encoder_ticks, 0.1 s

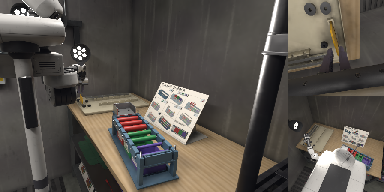R joints -98 93 88 57 101 81 133, 474 689 120, 2 29 -96, -100 4 -1, 15. Torso joints 637. Base. Camera 126 -865 516, 51 82 -27, 85 -52 4
932,3101,3050,2692,3194,2973,3560,15,637,0,0,2048

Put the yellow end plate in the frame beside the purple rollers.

942,3086,3059,2673,3202,2955,3566,15,637,0,0,2048
